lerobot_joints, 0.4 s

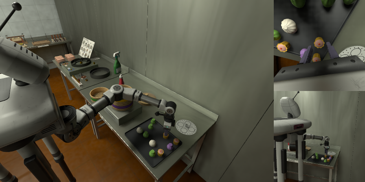R joints -23 96 100 79 82 82 -4, 815 -162 70, 0 1 -100, 78 63 0, 48. Torso joints 683. Base. Camera 267 -607 872, 46 69 -56, 83 -56 -1
{"j1.pos": -23.1, "j2.pos": 96.3, "j3.pos": 100.3, "j4.pos": 79.3, "j5.pos": 81.8, "j6.pos": 81.5, "j7.pos": -4.1, "grip.pos": 44, "t1.pos": 682.8, "forward.pos": 0.0, "left.pos": 0.0, "turn_left.pos": 0.0}

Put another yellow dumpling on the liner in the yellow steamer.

{"j1.pos": -23.1, "j2.pos": 95.8, "j3.pos": 100.7, "j4.pos": 79.4, "j5.pos": 82.3, "j6.pos": 80.8, "j7.pos": -4.2, "grip.pos": 44, "t1.pos": 682.8, "forward.pos": 0.1, "left.pos": 0.3, "turn_left.pos": 0.0}
